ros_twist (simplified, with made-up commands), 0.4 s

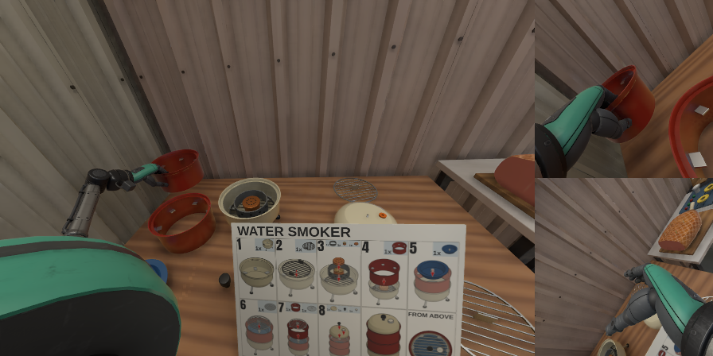R 490 -98 482, 39 91 -16, 89 -41 -18, 96, tips 15 -12 123, 21 106 124, 4 106 125, -13 107 122, -28 104 102. L 385 774 140, 44 9 -89, -88 -16 -45, 0, tips 16 -39 123, 20 -56 123, 2 -49 124, -12 -49 121, -28 -61 109. Base. Head 35 26. Camera 156 55 526, 65 52 -56, 57 -82 -10

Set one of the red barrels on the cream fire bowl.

right_twist: {linear: {x: 0.000, y: 0.000, z: 0.000}, angular: {x: 0.00, y: 0.00, z: 0.00}}
right_gripper: {position: 0.096}
right_thumb: {thumb_x: 0.000, thumb_y: 0.000, thumb_z: 0.000}
right_index: {index_x: 0.000, index_y: 0.000, index_z: 0.000}
right_middle: {middle_x: 0.000, middle_y: 0.000, middle_z: 0.000}
right_ring: {ring_x: 0.000, ring_y: 0.000, ring_z: 0.000}
right_little: {little_x: 0.000, little_y: 0.000, little_z: 0.000}
left_twist: {linear: {x: 0.004, y: -0.107, z: 0.152}, angular: {x: 0.01, y: 0.01, z: -0.31}}
left_gripper: {position: 0.000}
left_thumb: {thumb_x: -0.003, thumb_y: 0.000, thumb_z: -0.002}
left_index: {index_x: 0.000, index_y: 0.000, index_z: 0.000}
left_middle: {middle_x: 0.000, middle_y: 0.000, middle_z: 0.000}
left_ring: {ring_x: 0.001, ring_y: -0.001, ring_z: 0.002}
left_little: {little_x: 0.000, little_y: 0.006, little_z: -0.002}
cmd_vel: {linear: {x: 0.000, y: 0.000}, angular: {z: 0.000}}
head: {pan: 0.00, tilt: 0.00}
